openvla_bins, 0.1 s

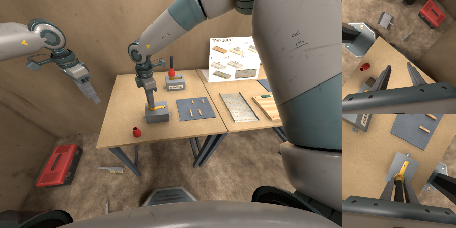R -108 -59 604, -1 64 77, 42 70 -57, 31. L -373 -76 544, 0 63 77, -83 -43 35, 56. Camera 544, 0 -64 -77

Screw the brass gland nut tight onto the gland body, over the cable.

128 128 128 128 128 128 92 128 128 128 128 128 128 112
